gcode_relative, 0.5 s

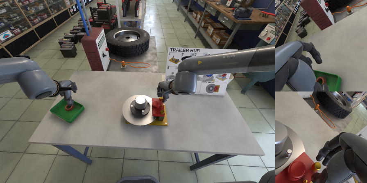R 507 -152 995, -2 0 -100, 99 15 -2, 27, tips 17 25 124, 25 69 125, 6 68 125, -13 40 66. L 490 303 1037, 1 0 -100, -97 -26 -1, 29, tips 18 -16 108, 27 -78 109, 6 -44 75, -13 -40 66. Head -2 49. Camera 128 -3 1480, 66 -2 -75, -4 -100 0

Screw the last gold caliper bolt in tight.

T1 G91 G1 X9.2 Y-0.5 Z-23.0 A0.3 B-0.6 C11.3 S26.9
T2 G91 G1 X-0.1 Y0.2 Z0.0 A0.0 B0.0 C0.0 S29.0
